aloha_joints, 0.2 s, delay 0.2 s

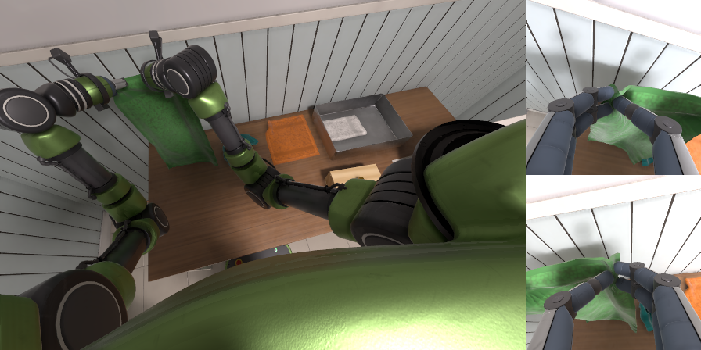R joints -32 35 118 11 -86 112, 640 83 467, 82 0 -57, -5 -100 -7, 0, tips 0 -8 142, 12 8 144, -12 10 145. L joints 14 29 129 52 -99 101, 640 242 466, 82 0 -57, 8 -99 11, 0, tips 0 8 143, 12 -8 145, -12 -7 144. Torso joints 701. Base. Camera 93 -17 835, 41 -13 -90, -31 -95 0
[0.240, 0.507, 2.254, 0.908, -1.720, 1.759, 0.00, 0.000, 0.008, 0.143, 0.012, -0.008, 0.145, -0.012, -0.007, 0.144, -0.559, 0.602, 2.056, 0.200, -1.498, 1.950, 0.00, 0.000, -0.008, 0.142, 0.012, 0.008, 0.144, -0.012, 0.010, 0.145, 0.701, 0.000, 0.000, 0.000]

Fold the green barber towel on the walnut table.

[0.240, 0.507, 2.255, 0.908, -1.720, 1.759, 0.00, 0.000, -0.007, 0.136, 0.012, 0.003, 0.140, -0.012, 0.003, 0.140, -0.558, 0.602, 2.056, 0.200, -1.498, 1.950, 0.00, 0.000, 0.006, 0.135, 0.012, -0.002, 0.140, -0.012, -0.002, 0.141, 0.701, 0.000, 0.000, 0.000]
